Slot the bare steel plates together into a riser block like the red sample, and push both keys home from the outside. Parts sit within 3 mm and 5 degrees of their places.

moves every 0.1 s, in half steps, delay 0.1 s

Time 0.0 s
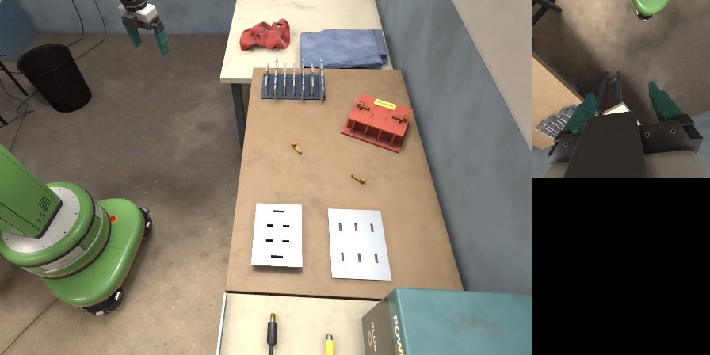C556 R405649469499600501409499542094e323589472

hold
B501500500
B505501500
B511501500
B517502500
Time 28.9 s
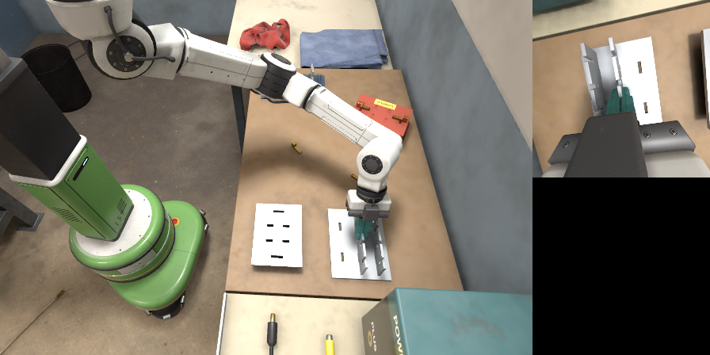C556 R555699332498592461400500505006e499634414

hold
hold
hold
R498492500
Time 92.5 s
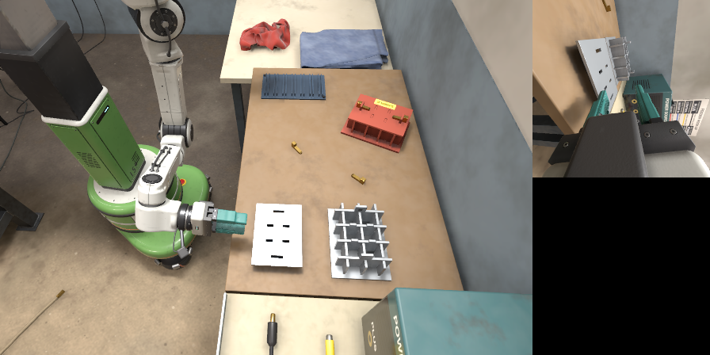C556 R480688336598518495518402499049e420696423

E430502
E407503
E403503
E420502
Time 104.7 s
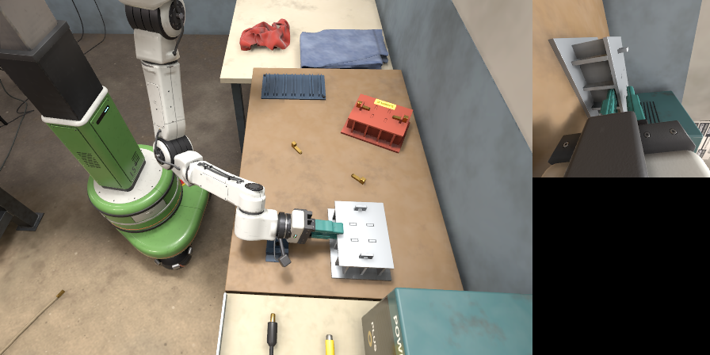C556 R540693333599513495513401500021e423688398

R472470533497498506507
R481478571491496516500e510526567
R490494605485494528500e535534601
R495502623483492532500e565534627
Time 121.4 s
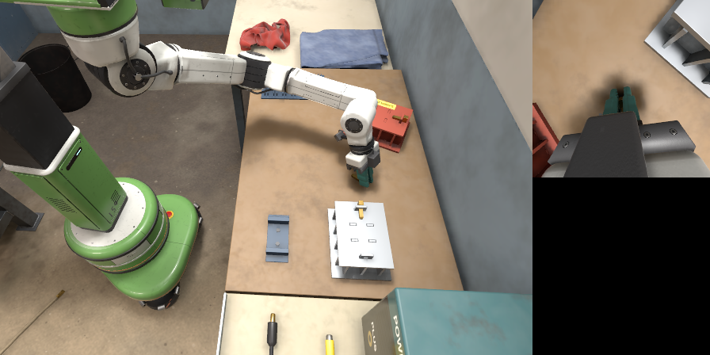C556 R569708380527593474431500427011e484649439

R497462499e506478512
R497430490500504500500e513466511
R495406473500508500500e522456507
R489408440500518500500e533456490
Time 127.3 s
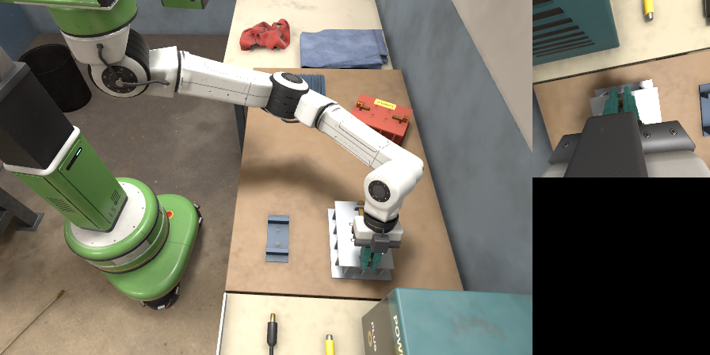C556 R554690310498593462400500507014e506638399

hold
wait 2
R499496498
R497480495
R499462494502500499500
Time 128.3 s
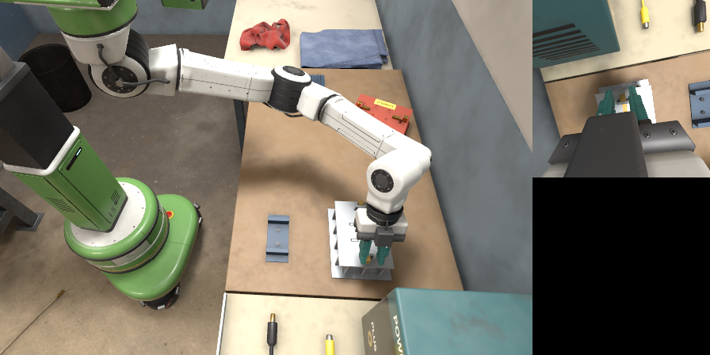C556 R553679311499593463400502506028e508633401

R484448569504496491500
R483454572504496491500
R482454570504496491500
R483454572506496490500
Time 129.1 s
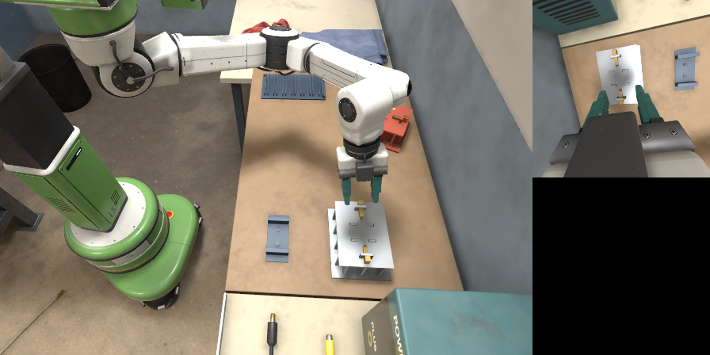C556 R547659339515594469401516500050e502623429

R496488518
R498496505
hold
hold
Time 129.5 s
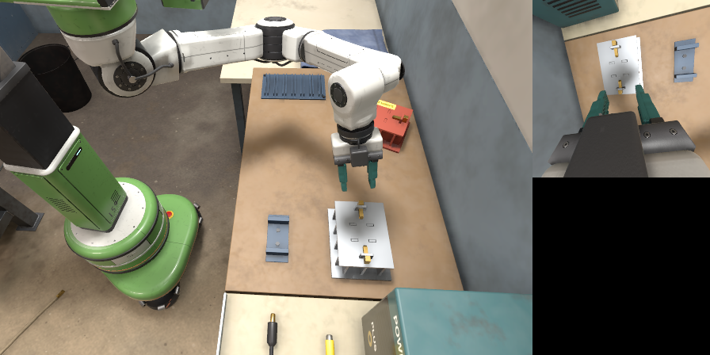C556 R546656344518594471402519500050e500621433

hold
hold
hold
R500500500
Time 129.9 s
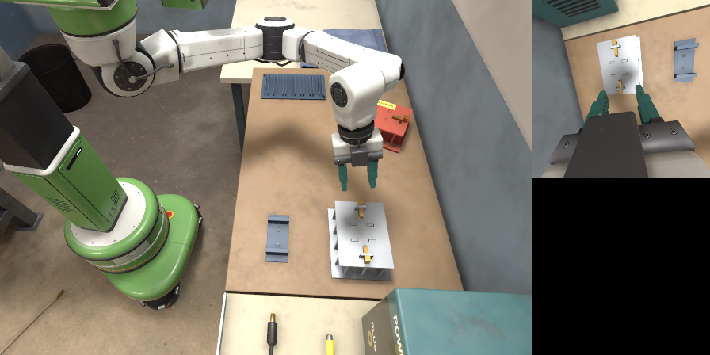C556 R546656344518594471402519500050e500621433

hold
hold
hold
hold
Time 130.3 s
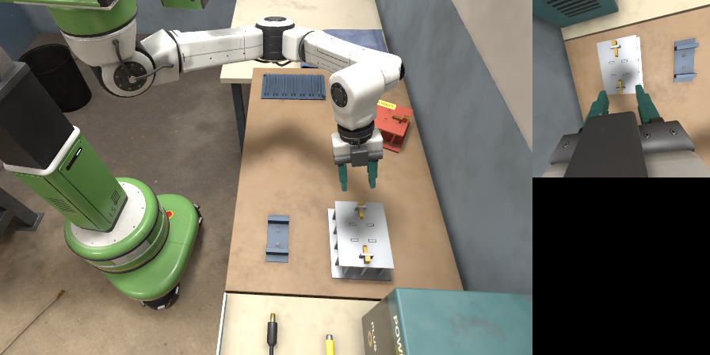C556 R546656344518594471402519500050e500621433

done
